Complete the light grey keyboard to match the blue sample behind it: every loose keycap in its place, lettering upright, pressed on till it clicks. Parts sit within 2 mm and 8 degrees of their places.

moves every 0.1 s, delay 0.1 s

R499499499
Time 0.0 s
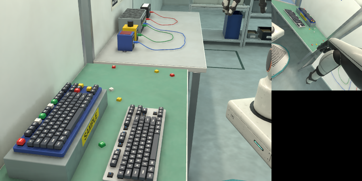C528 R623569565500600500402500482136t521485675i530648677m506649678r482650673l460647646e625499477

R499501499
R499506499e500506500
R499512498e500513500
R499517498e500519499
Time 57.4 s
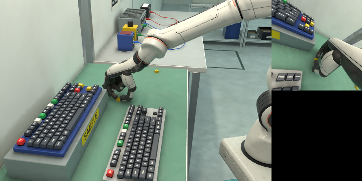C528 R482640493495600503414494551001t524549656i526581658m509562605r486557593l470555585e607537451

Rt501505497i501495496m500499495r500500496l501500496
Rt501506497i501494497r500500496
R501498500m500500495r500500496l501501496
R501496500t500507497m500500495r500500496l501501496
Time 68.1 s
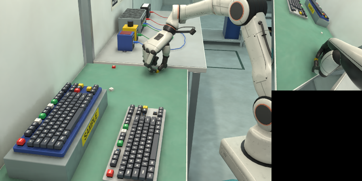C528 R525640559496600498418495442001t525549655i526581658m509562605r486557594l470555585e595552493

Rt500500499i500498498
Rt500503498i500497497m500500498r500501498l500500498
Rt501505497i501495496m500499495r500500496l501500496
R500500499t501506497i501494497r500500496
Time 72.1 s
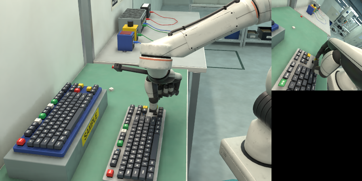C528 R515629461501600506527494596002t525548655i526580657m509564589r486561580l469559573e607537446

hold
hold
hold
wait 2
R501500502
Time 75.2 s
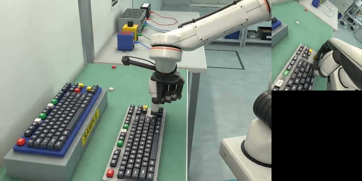C528 R515631456492599490523511597007t525546655i525588657m509561605r486557593l470556585e616537448

Rr500500501
R501502501
R501507501
R500510500
R500512500
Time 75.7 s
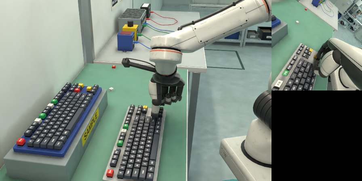C528 R516633457492599491524511597007t525546655i525587655m509561605r486557594l470556585e616537448

R501512500
Ri500501503
Ri499502505
Ri499503506
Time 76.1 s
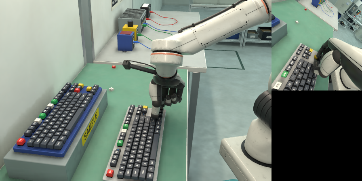C528 R516634457491599492524510597005t525546655i526585653m509561605r486557594l470556585e616537448

Ri498504506
R500503497t500498500i498507507
R500494497i498508507
R500488500i498508506
R499485504
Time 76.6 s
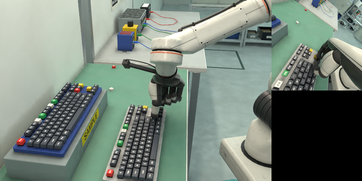C528 R516632456492599491524510597010t525545655i524590660m509561605r486557594l470556585e616537448

R494482516i500499498
R487479534501499499500i501496496
R482481549502499498500
R479486557502500499500
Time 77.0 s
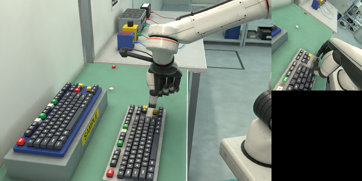C528 R512624467493599491523510597010t525544655i524590658m509561605r486557594l470556585e614537448

R479492559503501499500i500499499
R478495561504500499500
R478498561504500500500
R478499560504500500500
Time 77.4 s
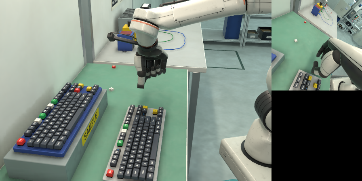C528 R503621493496600494523507597010t525544655i525589657m509561605r486557594l470556585e603538450

R478500561504500500500
R477502562504500500500
R478503561504500500500
R478504561504500499500
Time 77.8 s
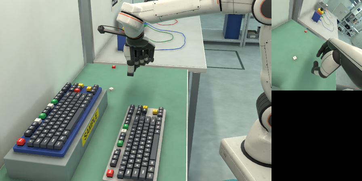C528 R494621520498600497523504597010t525544655i525589657m509561605r486557594l470556585e589542458

R477505561505500500500
R478506559505500500500
R478507559
R478509557504500500500
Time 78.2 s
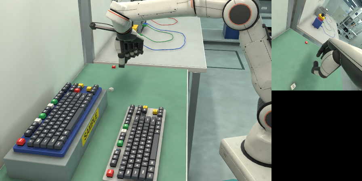C528 R485624547501600500523499597010t525544655i525589657m509561605r486557594l470556585e573551470

R480511553
R483514545504499501500
R487514534
R491514522503500501500
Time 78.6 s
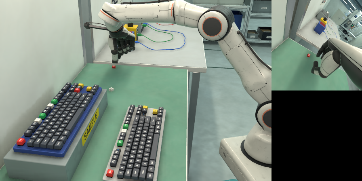C528 R477630569502600503522496597010t525544655i525589657m509561605r486557594l470556585e562564481

R495510511
R498506503
hold
hold
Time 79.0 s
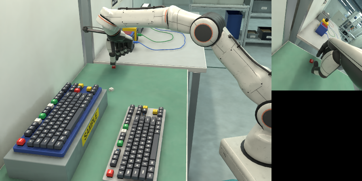C528 R476634574502600505523495597010t525544655i525589657m509561605r486557594l470556585e560566482

R500499499
hold
hold
hold
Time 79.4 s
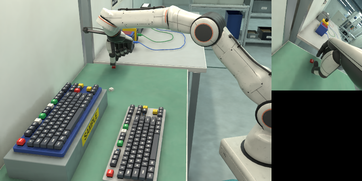C528 R475634574501600505523494597010t525544655i525589657m509561605r486557594l470556585e560566482

R501498499
R501497498
hold
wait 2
R498505499
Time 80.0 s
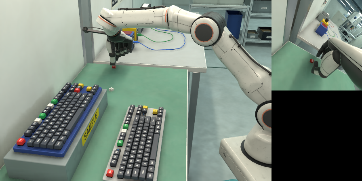C528 R475634573501600506523494597010t525544655i525589657m509561605r486557594l470556585e560566482

R495510500
R494513500
R497510500
R500506499
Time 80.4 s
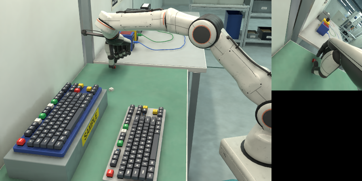C528 R473638574501600505523494597010t525544655i525589657m509561605r486557594l470556585e558569483

R501502499
R501500499
hold
hold
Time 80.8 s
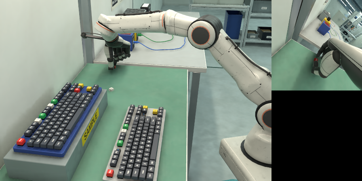C528 R473640574501600505523494597010t525544655i525589657m509561605r486557594l470556585e558569483

hold
Rt500504500i501495500
hold
Rt500504500i501495500
Rt499503500i500495500
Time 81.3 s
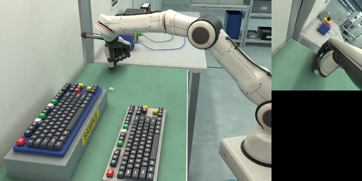C528 R473640574501600505523494597003t525548655i526584657m509561605r486557594l470556585e558569483

Rt499503500i500495500
Rt500503500i501495500
Rt500500499i500499499
Rt501502498i501497498m500501499r500500498l500500499
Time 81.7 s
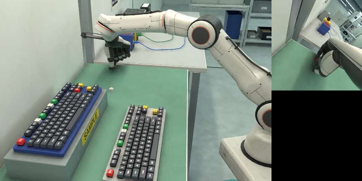C528 R473640574501600505523494597000t524550655i526581658m509561605r486557594l470556585e558569483

Rt501504497i501495497m500500496r500500496l500500496
Rt501506497i501494497m500500495r500500496l501500496
R501497499m500500495r500500496l501501496
R501495499t501507497i501494497m500500495r500500496l501501496
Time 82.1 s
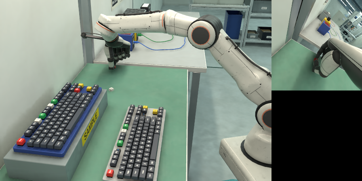C528 R473640574501600505523494597001t525549655i526581657m509562600r486557589l470556580e558569483

R502489495500497500500m500500496r500500496
R504480490500493500500m500500496r500501496l500501497
R506474482500487500500m500500496r500501496l500501497
R509475474500480500500m500500496r499501496l500501497
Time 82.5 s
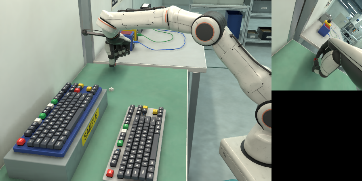C528 R474633570501600506512494599001t525549655i526581657m509562594r487557584l470558576e563562479

R512478466500474500500m500501496r499501497l500501497
R514481461500470501500
R514485458499468501500m500502498r500502498l500501498
R514488457499467500500
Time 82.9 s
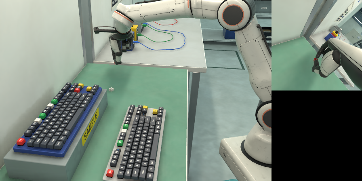C528 R478625553499600506469494595001t525550655i526581657m509563590r486558580l469559573e583546468

R514491458499467500500
R513493459499468501500r499502499
R513494462498471501500
R512495464498472500500
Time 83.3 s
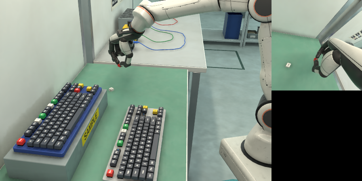C528 R483622535497600506429494570002t525550655i526581657m509564589r486561579l469560572e599539459

R511496466498473500500
R510497467498475501500
R510498467498474501500
R510499466498473500500
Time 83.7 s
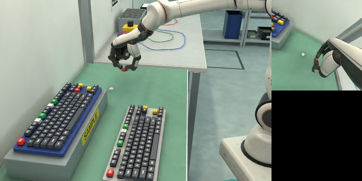C528 R488621521495600504407494537002t525550655i526581657m509564589r485561579l469560572e608538454

R511499464498472500500
R511498462498470500500
R511499460497469500500
R511500459497468499500
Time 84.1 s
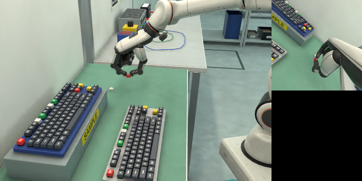C528 R492621504494600502400495493002t525550655i526581657m509564589r485561579l469560572e611537452

R512501459498468499500
R513501457498467499500
R513502456497467499500
R512503456497466499500
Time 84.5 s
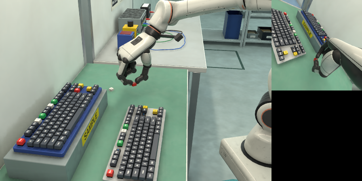C528 R497622485495600500415495447002t525550655i526581657m509564589r485561579l469560572e611537452

R512505458498467498500
R512506458498467498500
R512508461498469498500
R510509466498474498500
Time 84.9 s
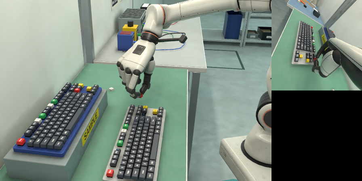C528 R502624467496600498450496413002t525550655i526581657m509564589r485561579l469560572e606538453

R508510473498480498500
R505510482498485499500
R503509489498491499500
R501507495
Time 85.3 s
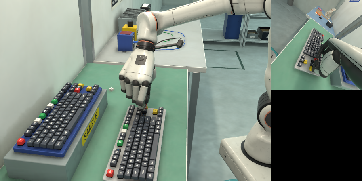C528 R505629458497600496471496404002t525550655i526581657m509564589r485561579l469560572e602538454

R501503499499499499500
hold
hold
R500500500
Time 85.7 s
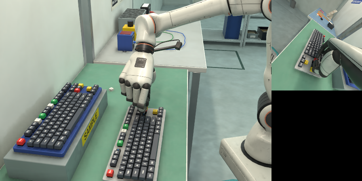C528 R505630458498600496472495404002t525550655i526581657m509564589r485561579l469560572e601539455

hold
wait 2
R501500501
hold
hold
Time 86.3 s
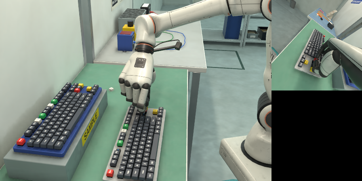C528 R505630458498600496472495404002t525550655i526581657m509564589r485561579l469560572e601539455

hold
R499504500
R499508500500499500500
R499508500
R500504500
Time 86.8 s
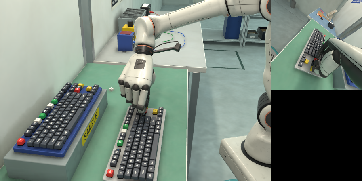C528 R504632458499600495473495404002t525550655i526581657m509564589r485561579l469560572e600539455

R501502500
hold
hold
hold
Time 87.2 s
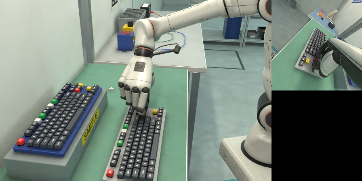C528 R504633458499600495473495404002t525550655i526581657m509564589r485561579l469560572e600539455

Rt500503499i500497499
Rt499500500i500499500
Rt500499500i500501500
Rt500498500i500502500
Rt501497500i500505500m500499502r500499501l500499501
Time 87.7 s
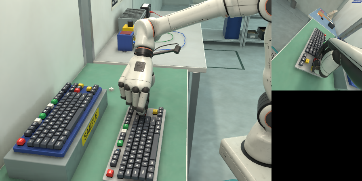C528 R504633458499600495473495404003t524549655i526582657m509564589r485561579l469560572e600539455

Rt500497500i499505500m500499507r500498506l501498505
R500496504504500497500t500499500m500499508r500498505l500498504
R500493508508500495500m500500509r500498509l501498507
R500494509510500494500m500499508l500500505
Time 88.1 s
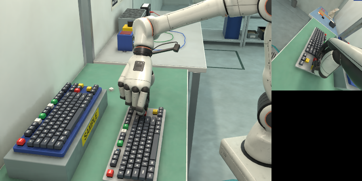C528 R504632460502600501473502404007t525546655i525587657m509563599r486558586l469557578e599539455

R500497509509500494500m500498505r500499506l500501504
R500499505506500497500m499500503l501500502
R500499502m499500502r500500503l501500502
R501499500l501499501
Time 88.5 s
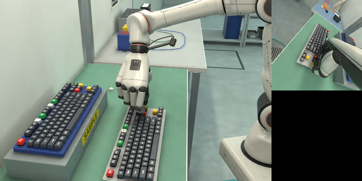C528 R504631463508599510473512404007t525546655i525587657m509562604r486557592l469557582e598539455

Rl500499501
Rl500499501
Rl501499501
R501502500l501499501
R501507500
R501511500
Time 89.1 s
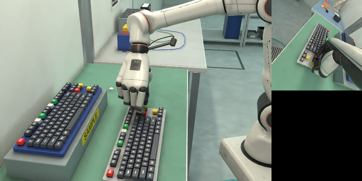C528 R505632463507599510473512404006t525546655i525587657m508561605r486557594l470555584e598539455

R500511500
R501512501
Ri499502503
R502509503501499499500i499504504
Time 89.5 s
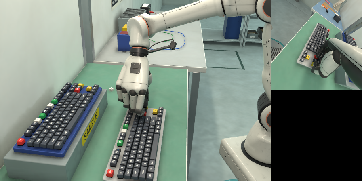C528 R504634462507599509473511404005t525546655i526584653m508561605r486557594l470555584e597539455

Ri498504505
Ri498505505
R502503503t500497500i498508506
R502494503i498509506
